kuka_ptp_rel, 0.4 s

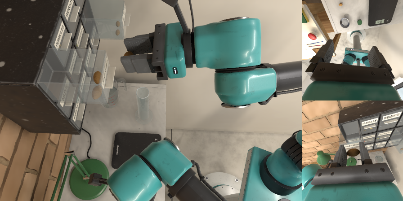R joints -40 23 69 -54 32 -138, 672 6 655, 92 32 -24, 32 -95 -5, 36. L joints -21 20 82 -19 85 24, 581 209 353, 0 0 -100, 0 -100 0, 94. Camera 536 239 975, 17 -43 -89, -92 -38 1

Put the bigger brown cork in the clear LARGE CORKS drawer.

R: PTP_REL {A1 -1.25, A2 8.62, A3 -19.59, A4 9.47, A5 5.78, A6 -13.73}
R: GRIP(25.8)
